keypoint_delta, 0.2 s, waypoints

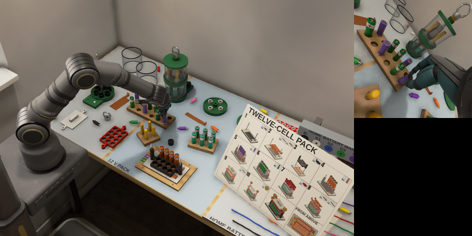R -46 1138 1212, 0 100 0, 33 0 94, 8, tips 13 24 105, 13 53 106, 6 36 63. Base. Camera 2029, 0 69 72, 100 0 0

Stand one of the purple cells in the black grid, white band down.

R500500500503500508497500492t500506500i500495500m500500500 B500500500
